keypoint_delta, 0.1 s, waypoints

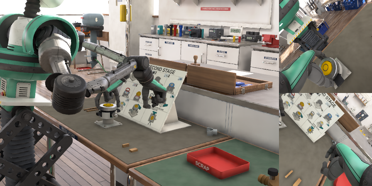R 51 388 1377, -1 100 -2, 65 2 76, 5, tips 17 32 106, 18 62 108, 7 43 74, -10 40 66, -21 39 59. L -144 452 1659, 1 100 0, 93 -1 37, 80, tips 14 1 125, 24 -94 125, 6 -94 125, -10 -42 56, -22 -42 51. Base. Camera 545, 0 23 97, 100 -1 0

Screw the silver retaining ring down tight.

R500500500t500500500i500500500m500500500r500500499l500500500 L500500501476500549524500452t501506500i500493500m500493500r500501501l501501501 B500500500
